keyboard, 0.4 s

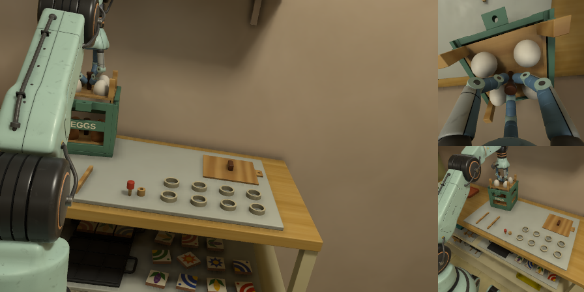R -333 273 1106, 0 100 -1, -83 0 56, 8, tips 0 -13 145, 10 6 146, -10 6 146. Base. Camera 488, 6 35 94, 98 -18 0

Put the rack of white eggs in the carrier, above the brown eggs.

> d1 f33 s2 i1 x8
